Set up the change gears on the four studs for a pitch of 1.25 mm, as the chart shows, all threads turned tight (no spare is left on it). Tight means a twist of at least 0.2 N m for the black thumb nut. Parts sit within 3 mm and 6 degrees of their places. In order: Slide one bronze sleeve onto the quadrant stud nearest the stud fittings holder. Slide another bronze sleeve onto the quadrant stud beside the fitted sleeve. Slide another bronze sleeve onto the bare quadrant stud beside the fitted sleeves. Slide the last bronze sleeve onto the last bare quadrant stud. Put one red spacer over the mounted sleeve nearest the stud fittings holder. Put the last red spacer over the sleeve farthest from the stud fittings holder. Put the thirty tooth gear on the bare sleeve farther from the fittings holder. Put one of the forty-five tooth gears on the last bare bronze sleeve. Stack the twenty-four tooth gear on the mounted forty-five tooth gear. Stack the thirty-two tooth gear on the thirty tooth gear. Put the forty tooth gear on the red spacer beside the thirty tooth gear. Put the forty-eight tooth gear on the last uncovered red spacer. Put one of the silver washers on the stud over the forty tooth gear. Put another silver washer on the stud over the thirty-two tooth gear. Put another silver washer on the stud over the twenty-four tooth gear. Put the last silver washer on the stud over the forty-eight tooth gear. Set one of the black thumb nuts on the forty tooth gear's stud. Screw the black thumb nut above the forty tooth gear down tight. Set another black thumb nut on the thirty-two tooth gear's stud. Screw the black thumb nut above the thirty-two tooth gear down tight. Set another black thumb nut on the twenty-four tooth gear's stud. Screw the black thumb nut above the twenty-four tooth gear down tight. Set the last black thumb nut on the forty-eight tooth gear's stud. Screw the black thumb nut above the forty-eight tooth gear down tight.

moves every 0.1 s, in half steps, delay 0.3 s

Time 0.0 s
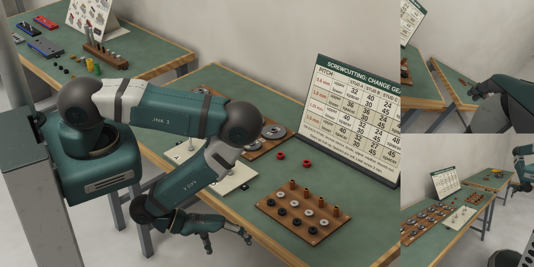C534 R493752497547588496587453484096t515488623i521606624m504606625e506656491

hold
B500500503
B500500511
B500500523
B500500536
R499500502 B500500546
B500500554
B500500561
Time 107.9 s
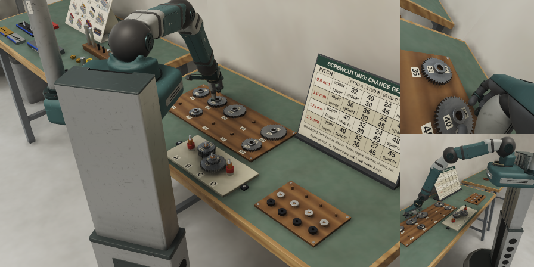C534 R490783736501600502532498595023t516520606i517573607m506543574e467660657

hold
hold
R500516500
R502530501
R503530499
R503522499
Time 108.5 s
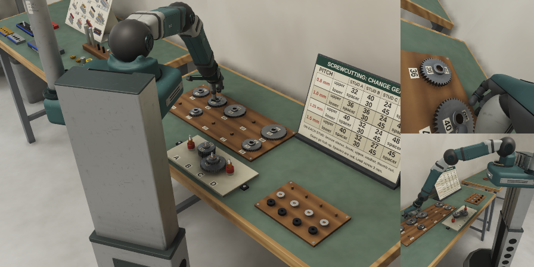C534 R490783737501600503532497595023t516520606i517573607m506543574e467661657

hold
R500504500
Rt501505500i500495500
hold
hold
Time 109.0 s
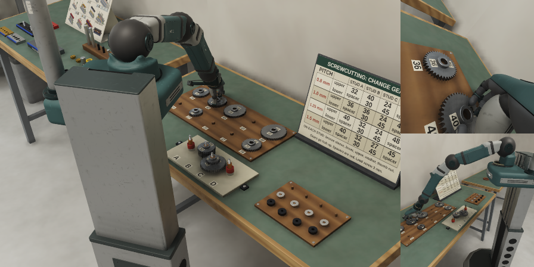C534 R490789737501600503532497595023t516520606i517573607m506543574e466669655

Ri501495501
Rt500502501
Ri500495500
Rt500498500i500495500
Rt500502499i500497498
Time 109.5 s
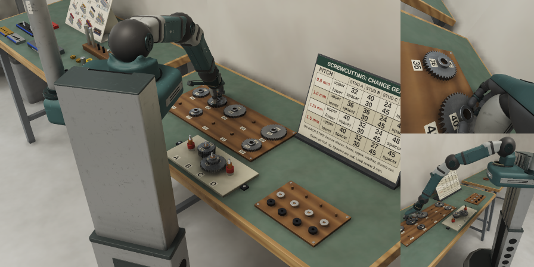C534 R490789737501600503532497595016t517524606i517568607m506543574e466669655

Rt501508497i502492496m500500498
Rt501515496i502488494m500500497
R498502499t501514495i502487493m500500497
R500498500499500502500t502515495i503485493m500500497
R500492500497500501500m500500497
R500488500497500501500i503484492m500500497
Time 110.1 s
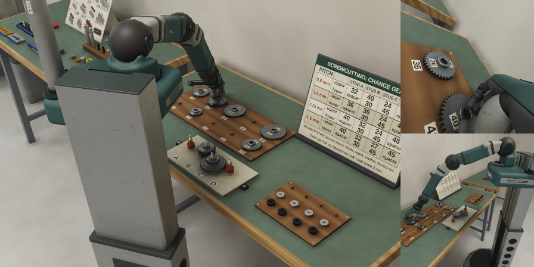C534 R490789737501600503532497595013t517526606i518564607m506543572e466669655

R500484500497500501500t501515493m500500497
hold
Rm500500497
R500494500
hold
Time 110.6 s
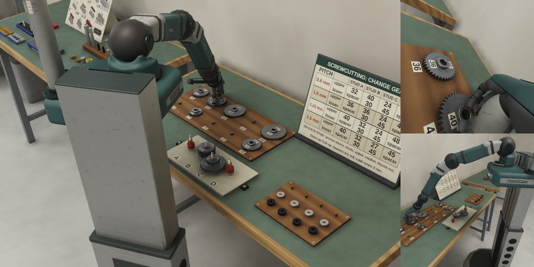C534 R490788737500600500532500595012t518527607i517564608m506543567e466666655

Rm500501498
hold
R499488502
R498480499498498499500
R495478484
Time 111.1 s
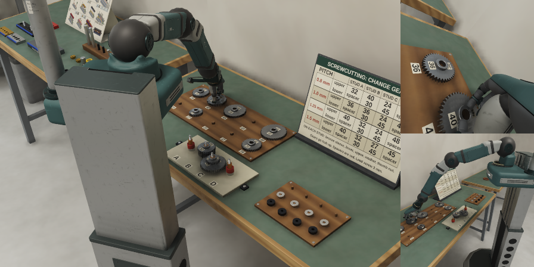C534 R490787736500600500532500595012t518527607i517564608m507544564e466665656

R489482463497500501500
R485482445
R481482435
R479484429
R478484431
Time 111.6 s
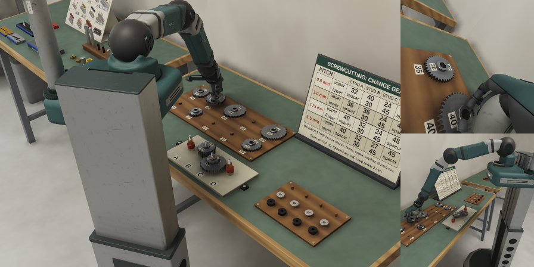C534 R489783733500600499532501595012t518527607i517564608m506544563e467658657

R478484431498498499500
R479484429
R479484429497500501500
R478484431
R478484431
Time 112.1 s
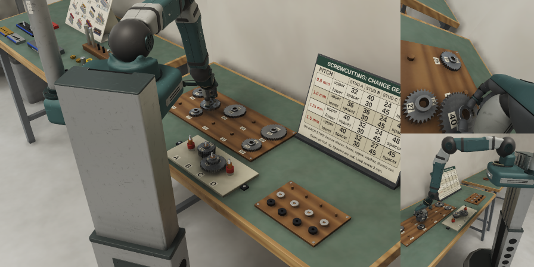C534 R483779715501600499531501595012t518527607i517564608m506544563e468643659

R479484429
R479484429
R477484428
R478484431497500501500t499515492m500501500
R478486431
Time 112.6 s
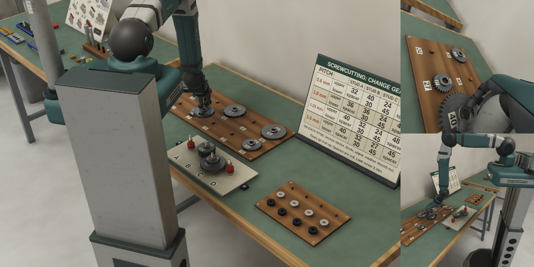C534 R477775695501600498532502595012t518527607i517564608m506544563e468634658

R479486429
R479484429
R479486429
R478492431
R480496437
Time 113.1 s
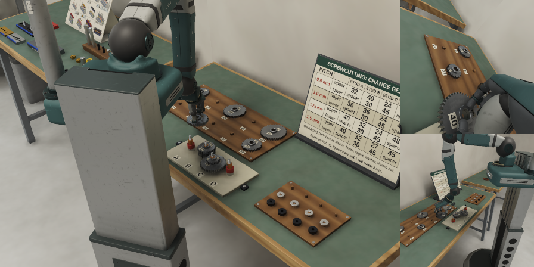C534 R471771676501600497532503595013t517527607i517564609m506545563e468630657

R484498447
R489506463
R495512479
hold
R501500498
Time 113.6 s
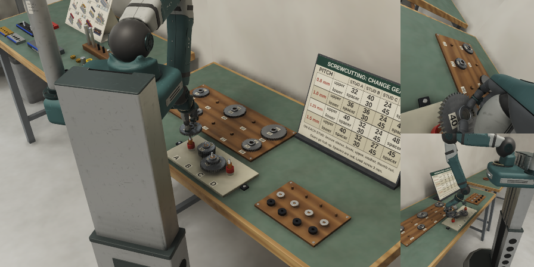C534 R465769659501600497532503595013t517527607i517565609m506545563e469632658

R500498500500500500500
hold
R500500500
R498510499
R498520499
R498522499502500501500
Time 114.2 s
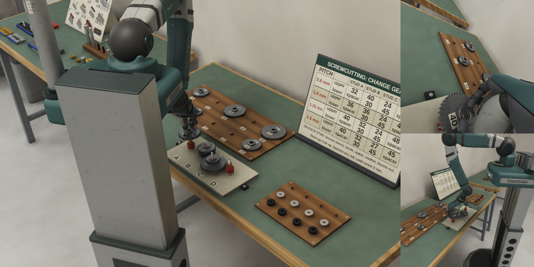C534 R465771656501600497532503595013t517527607i517565609m506545563e469635658

R499520497
R500514500502502501500
R500512500501504503500
R502512501501504503500
R501512498501504503500
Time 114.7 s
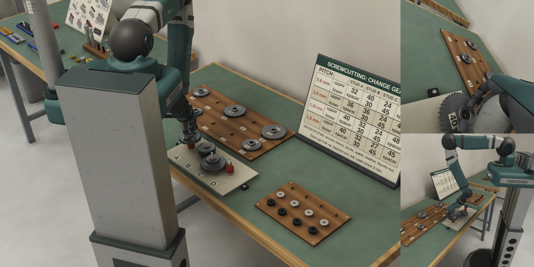C534 R464776656501600497532502595013t517527607i517565609m506545563e469640658

R501512498
R500512500
R500508500
hold
hold
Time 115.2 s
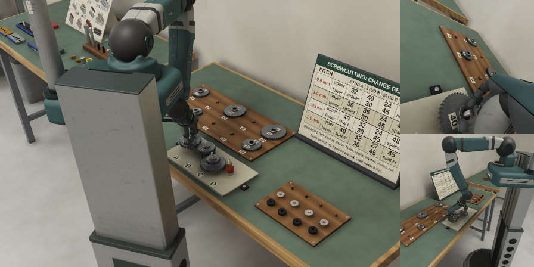C534 R464780656499600498535502594013t517527607i517565609m506545563e469645658

R500502500t500508496i502491496
Rt500500501i500499500
Rt500498500i500502500
Rt499495500i499504500
Rt499492499i499509499m500499503
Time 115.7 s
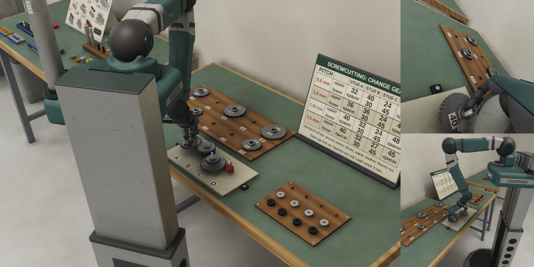C534 R464781656499600498535502594013t517527607i518565609m506545563e469646658

Ri499509499m500499506
Rt500498499i499508499m500498507
Rt501501500m500499507
R500494500m500500505
R500486500t500501500i500500501
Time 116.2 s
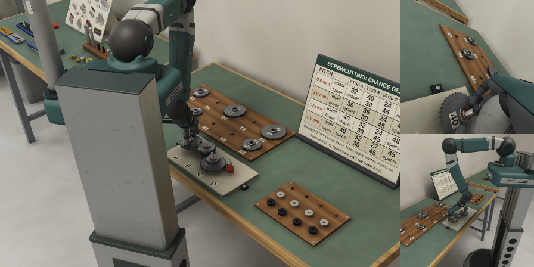C534 R464782656499600498535502594025t516519607i516573607m506544567e469646658

R500474500503500499500t500501500i500497501m500500502
R501460498
R516454504503504499500t500502499i500499499
R546456512503512499500t500498500i500499500
R574468517503520499500t500499500
